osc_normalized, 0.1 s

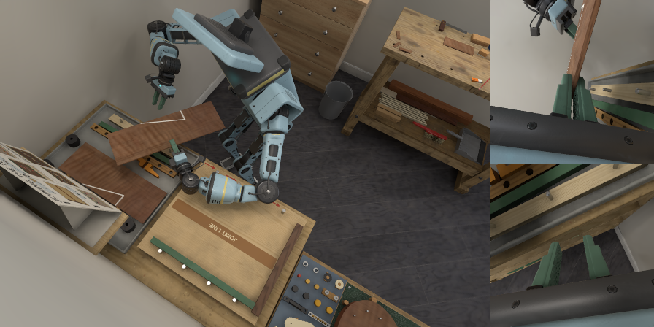R 474 -101 135, 50 18 -85, 34 -94 0, 31. L 486 153 171, -1 -100 0, 0 0 -100, 5. Base. Camera 593 850 1267, -28 -39 -88, -89 45 9

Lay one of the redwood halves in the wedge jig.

[0.000, 0.000, 0.000, 0.000, 0.000, 0.000, 0.45, 0.000, 0.000, 0.000, 0.000, 0.000, 0.000, 1.00, -0.004, -0.025, 0.029]
